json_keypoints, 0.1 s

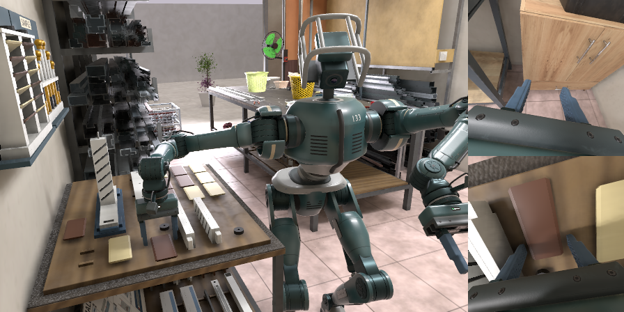R 278 -577 27, 0 0 -100, 22 -98 0, 73. L 661 55 129, 83 -1 -56, -1 -100 0, 54. Base. Camera 1157 -454 532, -95 10 -30, 12 99 -3
{"right": {"points": [277.3, -577.0, 147.1, 267.7, -531.8, 27.0, 288.0, -622.5, 27.2]}, "left": {"points": [561.4, 56.2, 195.7, 660.7, 18.6, 128.7, 661.2, 92.4, 128.6]}, "base": [0.0, 0.0, 0.000]}

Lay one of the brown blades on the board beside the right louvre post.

{"right": {"points": [276.8, -575.9, 146.1, 266.6, -528.9, 26.2, 287.7, -622.7, 26.1]}, "left": {"points": [561.4, 56.3, 195.6, 660.7, 18.6, 128.7, 661.2, 92.5, 128.6]}, "base": [-0.1, 0.0, 0.000]}
